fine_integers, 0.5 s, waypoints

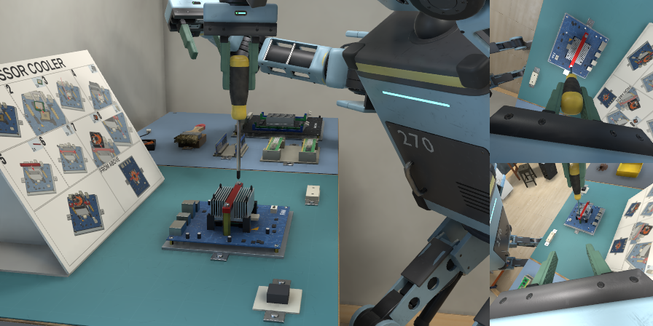R 483 -261 264, 0 71 -70, 100 0 0, 54. L 530 -29 233, 1 -2 -100, 92 -39 1, 29. Base. Camera 912 748 348, -43 -86 -28, -89 45 1
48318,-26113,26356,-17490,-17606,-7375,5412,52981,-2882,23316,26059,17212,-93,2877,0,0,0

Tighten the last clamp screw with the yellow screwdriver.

48314,-26122,26353,-17480,-17600,-7391,5412,53010,-2810,22571,26058,17218,-91,0,10,18,0
